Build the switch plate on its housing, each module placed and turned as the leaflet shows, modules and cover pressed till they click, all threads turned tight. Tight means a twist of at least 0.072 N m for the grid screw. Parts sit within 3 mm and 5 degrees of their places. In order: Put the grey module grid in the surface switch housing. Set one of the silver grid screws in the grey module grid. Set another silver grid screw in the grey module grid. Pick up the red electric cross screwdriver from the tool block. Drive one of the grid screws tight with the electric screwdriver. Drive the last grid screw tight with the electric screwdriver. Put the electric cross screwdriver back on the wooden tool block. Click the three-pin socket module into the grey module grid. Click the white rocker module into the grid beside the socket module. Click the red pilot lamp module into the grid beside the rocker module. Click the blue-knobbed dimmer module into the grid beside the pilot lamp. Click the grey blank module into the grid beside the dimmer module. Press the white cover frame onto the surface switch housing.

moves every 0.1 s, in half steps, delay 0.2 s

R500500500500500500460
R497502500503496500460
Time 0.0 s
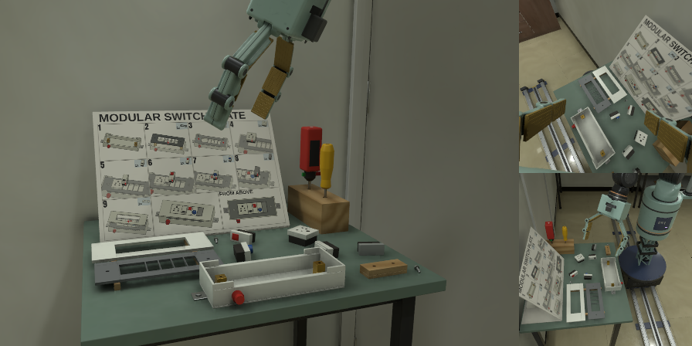C512 R492518449459590517536499593176e586344406

R494506497506492500460
R490514496510486498460
R487518496513480498460
R484522496515474495460
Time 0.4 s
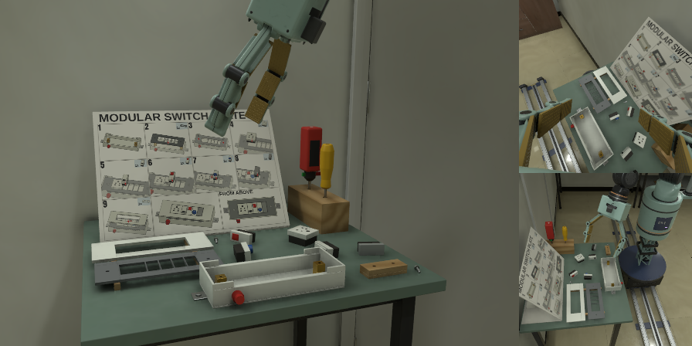C512 R491518448459589517532497595149e586344406

R480524495518470495460
R478526494522468493460
R477528493524470492460
R478528494524470492472
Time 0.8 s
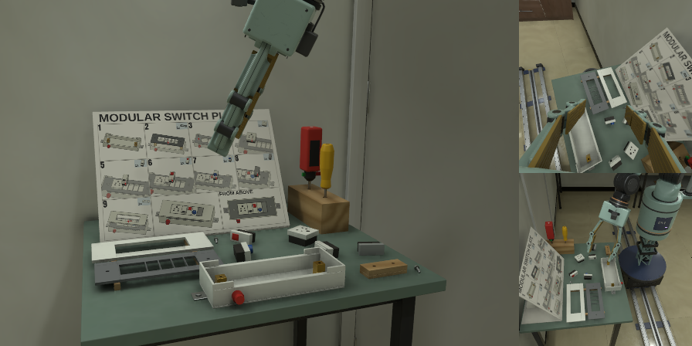C512 R487523448458589520513484598091e581348406

R478526494524468489500
R478528494524468489500
R478528494524470489500
R478528494524470489500
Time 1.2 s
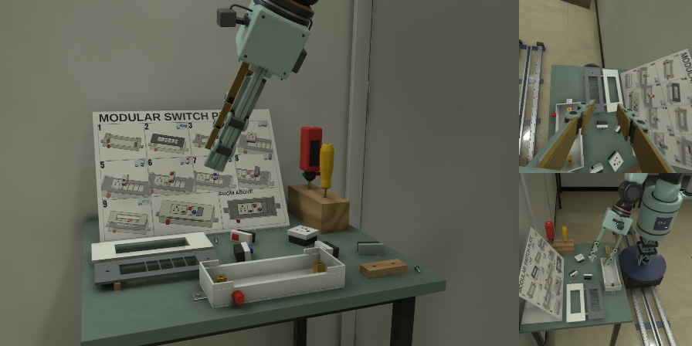C512 R483529446459588525489468594056e573352404

R477528493522470488500
R478528494523470486500
R477528495523470486500
R477528493523470486500
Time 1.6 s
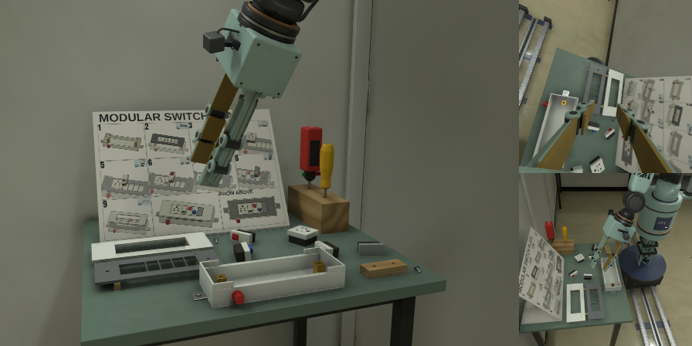C512 R478535445460587530465456583056e566357402

R480528495523472486500
R478530494523472483500
R478528494523472483500
R480528495522472482500
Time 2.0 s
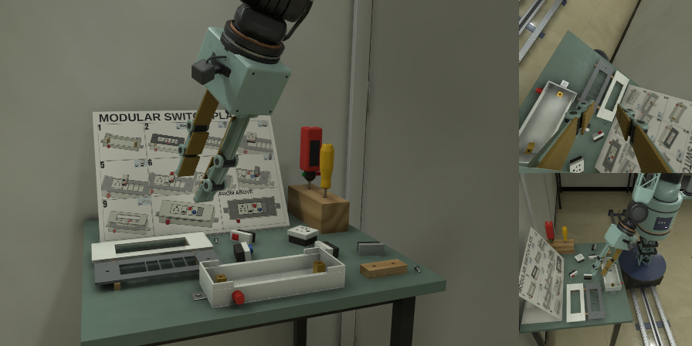C512 R474542444463586536444448564056e558363399

R480528495522472482500
R480528495522472482500
R480528495522472482500
R481528494520472481500
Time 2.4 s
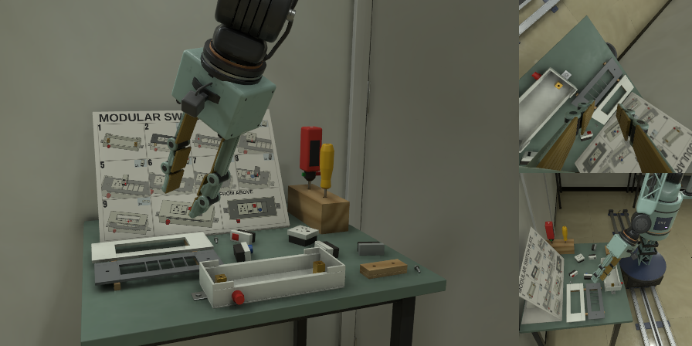C512 R470548443466584542425449542056e550370396

R480528495522474479500
R481528497522474479500
R481528494520474481500
R483528495519474479500
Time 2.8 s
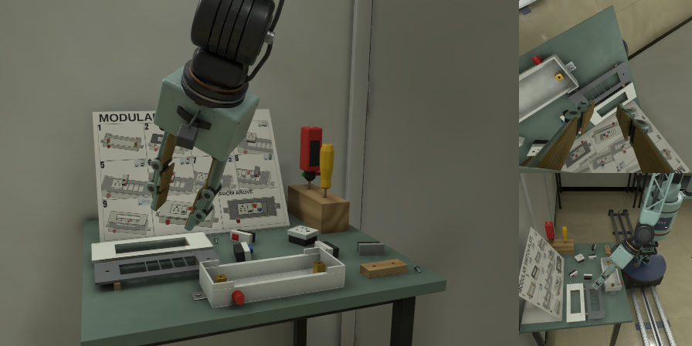C512 R466554442470582548412457518056e543377392

R481526497520474478500
R481526497520474478500
R484528496520474478500
R486526498520474478500
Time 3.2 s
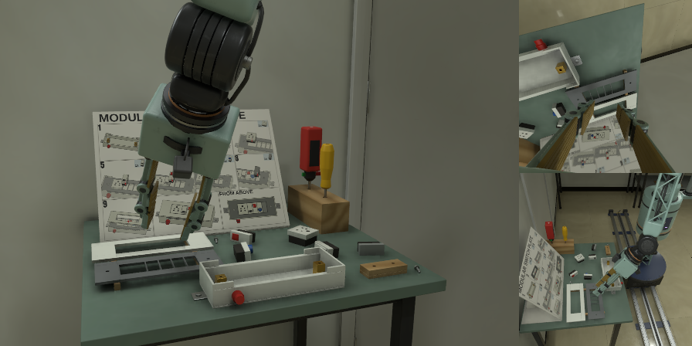C512 R462560441473580554404472495056e536385388

R487528496522474476500
R489526498519476479500
R492526500515482481500
R494518503511488488500
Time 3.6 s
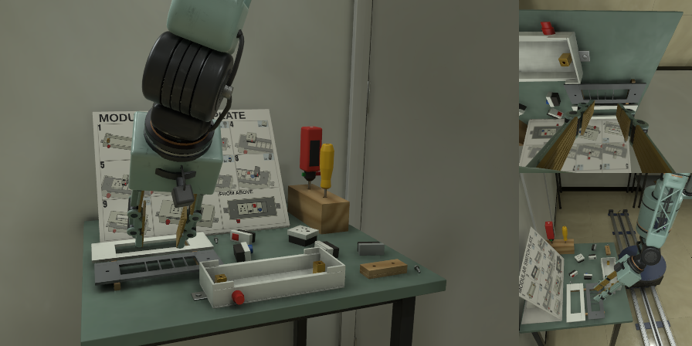C512 R459566441476576560404491473056e530393384

R496512502505494494500
R500506503
hold
hold
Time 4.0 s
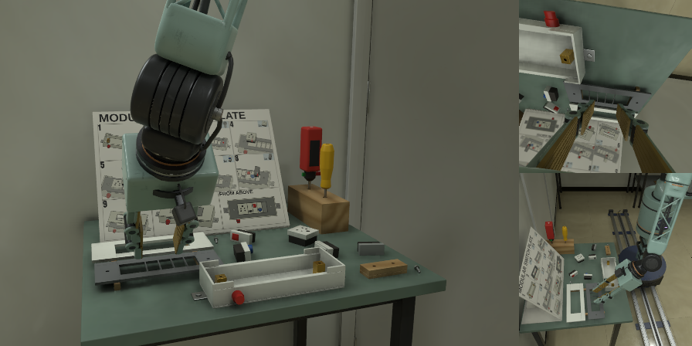C512 R458569441478574563406500466056e526399383

hold
R499512504
R498526509
R498534511
R498530511
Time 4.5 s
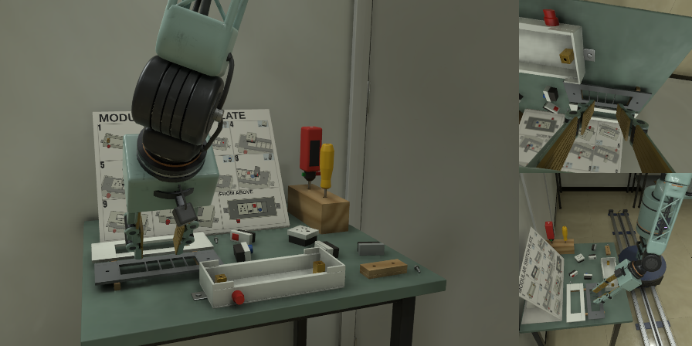C512 R458570442477574563406500466056e526400383

R496522510
R497516506
R500508503
hold
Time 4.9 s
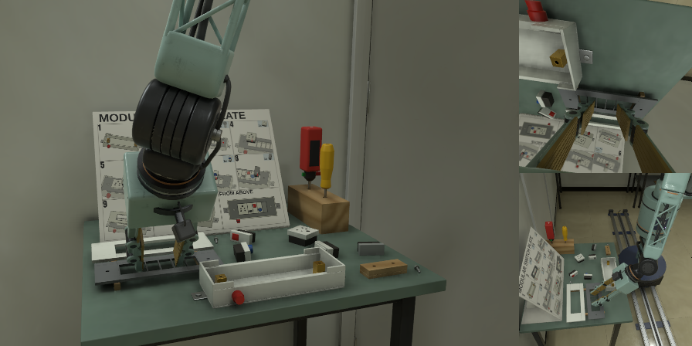C512 R457576444478574563406500466056e523405385

hold
R500500500500500500480
hold
hold
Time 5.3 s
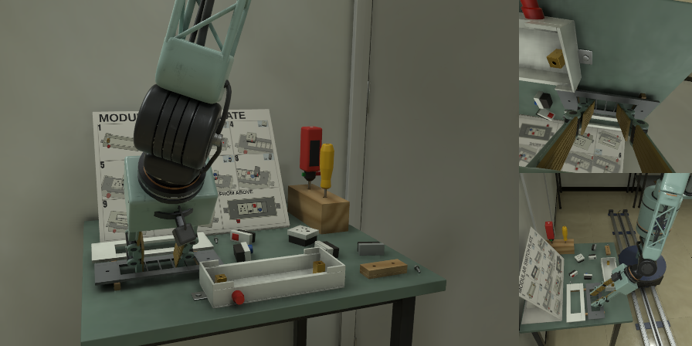C512 R457577444477574563406500466056e523406385

hold
hold
hold
hold
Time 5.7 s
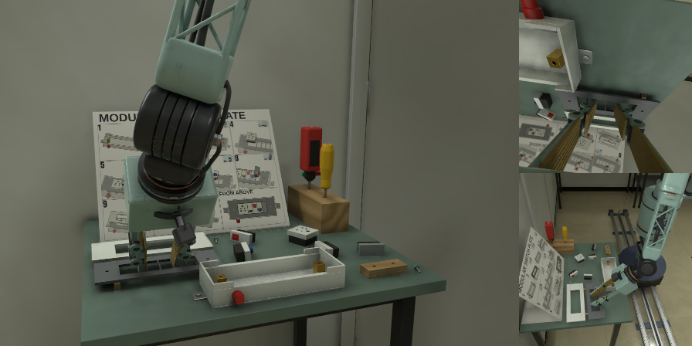C512 R457577444477574563406500466046e523406385

hold
R500488500500500503500
R501474499
R514450497503500503500
R531434493503500503500
R562432486504500501500
R585444481506500500500
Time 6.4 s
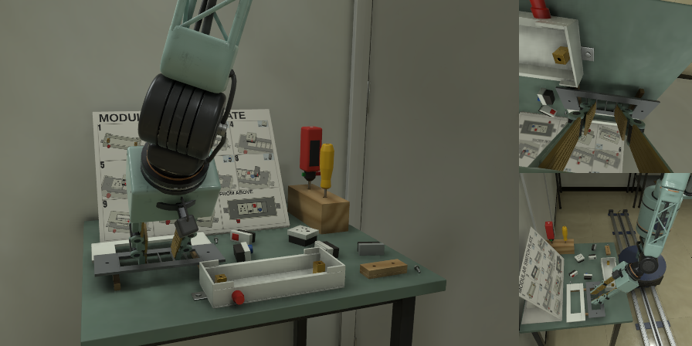C512 R458572444476573563406499466046e525402385

R599464477508502497500
R605480477510504495500
R607494475510506495500
R607504475508506497500
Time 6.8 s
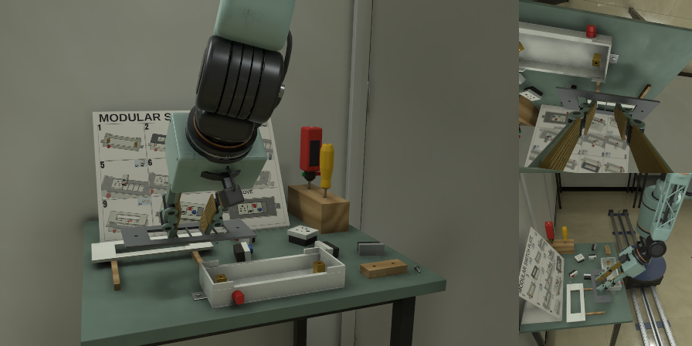C512 R474560440473571565407497464046e533388381

R607514475508504497500
R598522479507504495500
R571528484507504495500
R542530492
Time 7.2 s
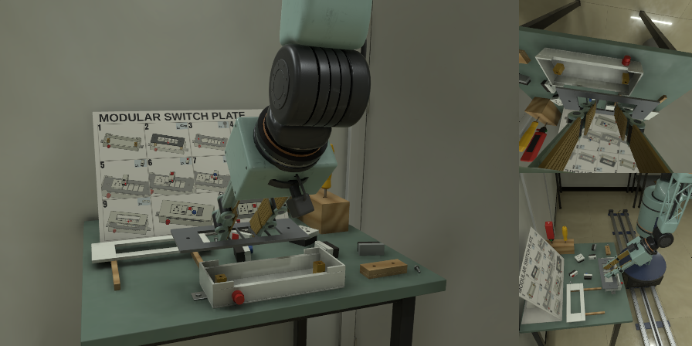C512 R496560435474567569406499465046e534386376

R517524496
R506514500
R501506499
R500504500
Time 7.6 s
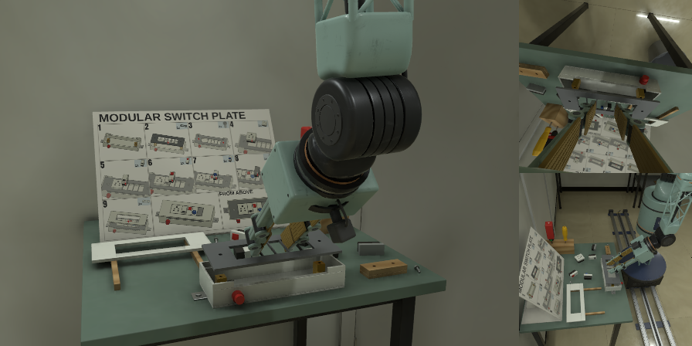C512 R507565433475565572406502466046e530392372

hold
hold
R500506500
R500512500
R500516500503500500500
